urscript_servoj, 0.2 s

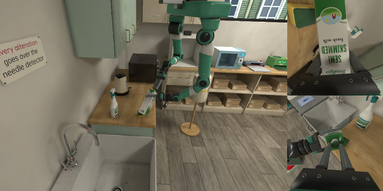R joints -38 -35 127 0 -46 -163, 207 -38 260, 57 44 -70, 43 -88 -21, 26. L joints -36 -17 68 -3 25 -46, 276 -6 191, 77 -59 -24, 54 43 72, 67. Torso joints 625. Base. Camera 644 1029 860, -26 -82 -51, -96 28 3
servoj([-0.6685, -0.6174, 2.2243, -0.0053, -0.8062, -2.8414]) # right
rq_move(171) # right
servoj([-0.6269, -0.2901, 1.1883, -0.0471, 0.4325, -0.8008]) # left
rq_move(42) # left
set_torso([0.625])
set_base([0.000, 0.000, 0.0000])

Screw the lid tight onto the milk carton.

servoj([-0.6604, -0.6119, 2.2201, 0.0022, -0.8084, -2.8518]) # right
rq_move(196) # right
servoj([-0.6243, -0.2904, 1.1886, -0.0511, 0.4349, -0.8061]) # left
rq_move(75) # left
